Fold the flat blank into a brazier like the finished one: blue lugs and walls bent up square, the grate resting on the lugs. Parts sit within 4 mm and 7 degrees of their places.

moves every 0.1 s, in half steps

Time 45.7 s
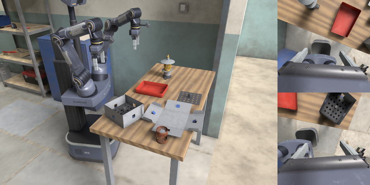C529 R440616534500600500484500401110e377582573 L492617624500600500484500401110e442588677

R499498502 L498498503
R499496502 L498496503
R498488503e500490500 L499488502e500490500
R498476503e499478502 L497478501e500478500
R498466503e499466502 L497466501e499466502
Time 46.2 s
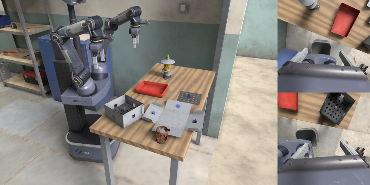C529 R440613534500600500484500401110e377580573 L492614624500600500484500401110e442586677

R499458502e500460500 L498458503e500460500
R499450502e501458498 L498450503e502458497
R499446502e504458497 L499446502e503462495
R496450503e501458498 L499450502e502460497
R496458503e500458500 L499458502e500458500
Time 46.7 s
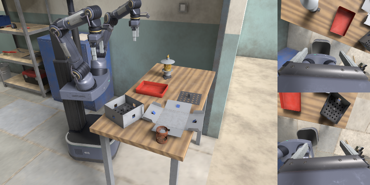C529 R440600534500600500484500401110e377568573 L492601624500600500484500401110e443575676

R498454503e500458500 L496456503e500458500
R498456503e500458500 L496456503e500458500
R498456503e500458500 L498456503e500458500
R499456502e500458500 L499456502e500458500
R499456502e500456500 L499458502e500456500
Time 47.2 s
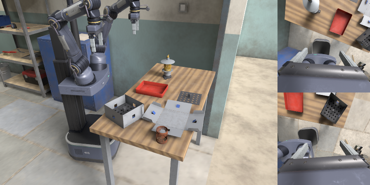C529 R440588534500600500484500401110e377557573 L492589624500600500484500401110e443564676

R499458502e500456500 L498458503e499456502
R498456503e500458500 L498456503e499458502
R498456503e500458500 L498456503e500458500
R496452503e500456500 L499454502e501458498
R496456503e500456500 L499456502e500456500
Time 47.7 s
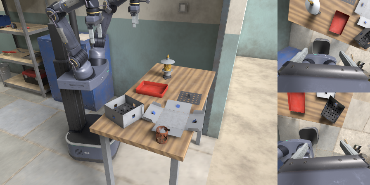C529 R440577534500600500484500401110e377545573 L492577624500600500484500401110e443552676

R498454503e500456500 L498456503e500456500
R498456503e500458500 L498456503e499458502
R499456502e502458501 L496456503e500458500
R499458502e500458500 L496458503e500458500
R498462503e499458502 L498462503e499458502
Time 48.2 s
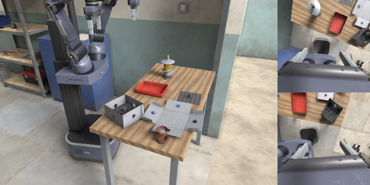C529 R440565534500600500484500401110e377534573 L492566624500600500484500401110e442540676

R498470503e496460503 L498470503e499456506
R498482503e497474501 L498482503e499472506
R498492503
hold
hold
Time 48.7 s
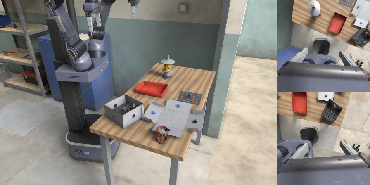C529 R440563534500600500484500401110e377528573 L492563624500600500484500401110e442534677

hold
B501499499
B506496491
B515489479
B524482466
B532475454
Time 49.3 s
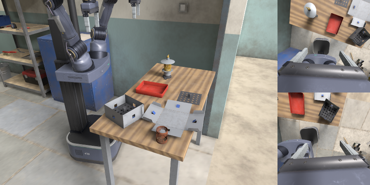C529 R438562527500600500479500402110e377528569 L495563614500600500479500402110e449534669

B539468442
L500500496 B543464435
B548460427
B550459425
B552457422
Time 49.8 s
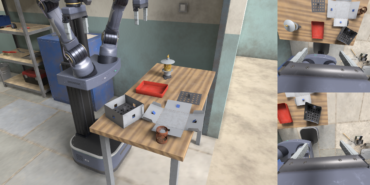C529 R425562492500600500455500411110e377528548 L502563563500600500455500410110e470535628

B550458424
B546461429
B543465436
B538470444
B531476455
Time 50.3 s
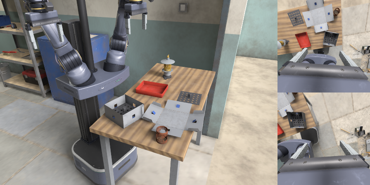C529 R405563463500600500436501424110e371528529 L496563514500600501436501423110e481534582

B523482466
B515488478
hold
hold
hold
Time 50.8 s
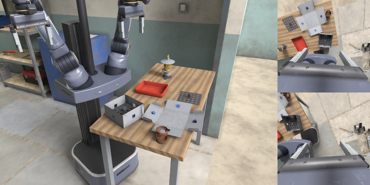C529 R396562454500600500429500430110e368528524 L491563497500600501429500429110e482534569

hold
hold
hold
hold
hold
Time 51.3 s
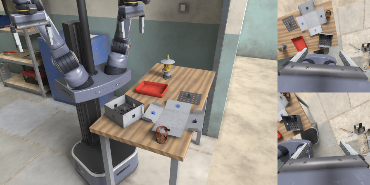C529 R396563454500600500429500430110e368528523 L491563497500600501429500429110e482535568

R518514512501488498460 L517518503497488501460
R540532522504474497460 L534540501496474503460
R559546533504468497460 L546554500495468504460
R568556538504468497500 L551558499494468503460
R573560541505468496460 L551562499494468503460
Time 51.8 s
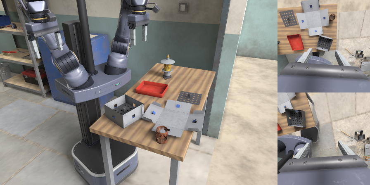C529 R408572460501600503446504416090e367528524 L500574496498600497446497416073e486534573

R575560542505468496460 L551560499494468503460
R577562543505466496460 L552562497495466502472
R575560542505468496469 L551560499495468502500
R577562543506468497500 L551562499495468504500
R579562544505468496500 L554562498495468504500
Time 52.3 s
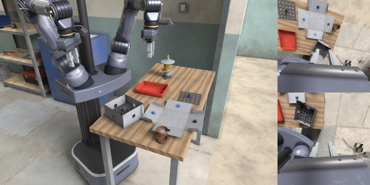C529 R428589470502600509473509404030e369529519 L514591495497600492473491404030e491535574

R577560543505468496500 L552562497495468502500
R575560542505468496500 L549562498495468502500
R573560541505468496500 L548560499494468503500
R577560543505468496500 L551560499494468503500
R578560541505468496500 L552560497494468503500
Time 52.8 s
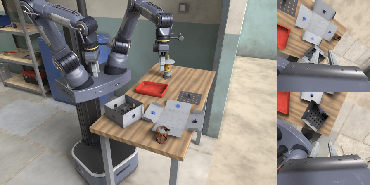C529 R449606481502599514503514401030e379530507 L527608493497599486503486401030e496538572

R576560540505468496500 L552562497495468502500
R574562539505468496500 L549562498495468502500
R574562539505468496500 L549560498496468503500
R577562538505468496500 L551560499495468504500
R578562537505468496500 L552562497494468503500
